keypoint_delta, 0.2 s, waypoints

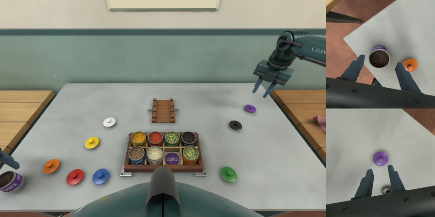R 405 394 477, 0 100 0, 71 0 -70, 32. L -459 423 153, 1 100 0, 71 -1 71, 68. Base. Head 0 46. Camera 499, 0 72 70, 100 0 0

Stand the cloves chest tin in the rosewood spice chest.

R500500500 L500508498500499502500501502
